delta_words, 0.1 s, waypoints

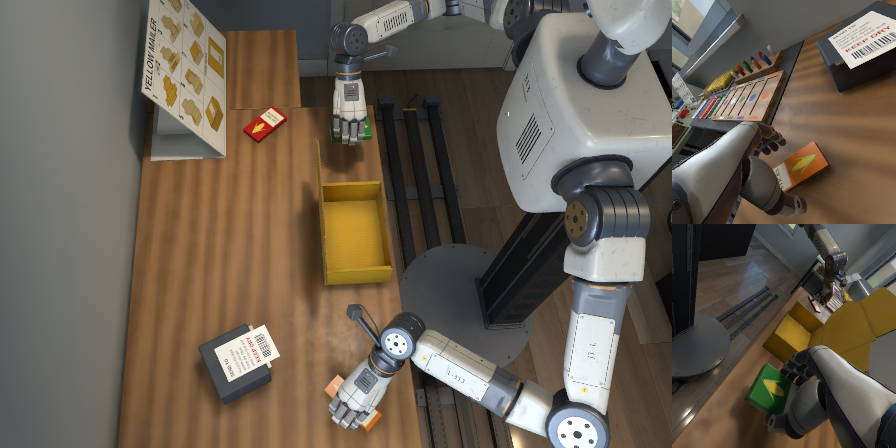R 100 1141 885, 0 100 1, 12 1 -99, 53, tips 15 10 124, 21 78 126, 4 78 126, -12 80 121, -28 74 109. L 93 1216 253, 0 100 0, 67 0 74, 78, tips 15 -1 125, 21 -94 126, 3 -93 125, -12 -94 121, -28 -95 107. Camera 1256, 4 88 47, 100 -5 0

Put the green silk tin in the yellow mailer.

R left 4 up 4 near 87 ccw 1 close 14t501516499i500491499m500494499r500499500l500500500 L right 0 tipaway 0 open 1t500501500i500500500m500500500r500500501l500500501
